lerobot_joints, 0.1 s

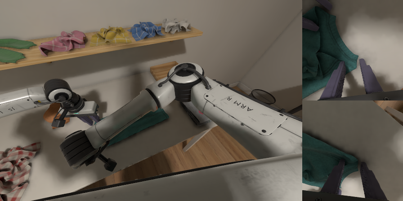R joints 83 -17 -106 97 -122 73 81, 310 202 799, 31 25 -92, -64 77 -1, 38. L joints 81 55 -97 111 -103 76 54, 434 243 796, 7 -1 -100, 8 100 0, 35. Torso joints 321. Base. Head -9 51. Camera 144 -12 1285, 63 -10 -77, -15 -99 0
{"right_j1.pos": 82.9, "right_j2.pos": -16.6, "right_j3.pos": -105.5, "right_j4.pos": 96.6, "right_j5.pos": -121.9, "right_j6.pos": 73.1, "right_j7.pos": 81.4, "right_grip.pos": 30, "left_j1.pos": 81.3, "left_j2.pos": 54.8, "left_j3.pos": -96.7, "left_j4.pos": 111.1, "left_j5.pos": -103.0, "left_j6.pos": 76.5, "left_j7.pos": 53.8, "left_grip.pos": 27, "t1.pos": 321.1, "forward.pos": 0.0, "left.pos": 0.0, "turn_left.pos": 0.0, "pan.pos": -8.8, "tilt.pos": 50.8}

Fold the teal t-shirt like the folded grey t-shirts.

{"right_j1.pos": 82.6, "right_j2.pos": -16.5, "right_j3.pos": -105.8, "right_j4.pos": 96.3, "right_j5.pos": -121.9, "right_j6.pos": 72.6, "right_j7.pos": 81.2, "right_grip.pos": 27, "left_j1.pos": 81.1, "left_j2.pos": 54.7, "left_j3.pos": -96.9, "left_j4.pos": 110.9, "left_j5.pos": -103.2, "left_j6.pos": 76.3, "left_j7.pos": 53.8, "left_grip.pos": 27, "t1.pos": 320.4, "forward.pos": 0.0, "left.pos": 0.1, "turn_left.pos": 0.0, "pan.pos": -8.8, "tilt.pos": 50.8}
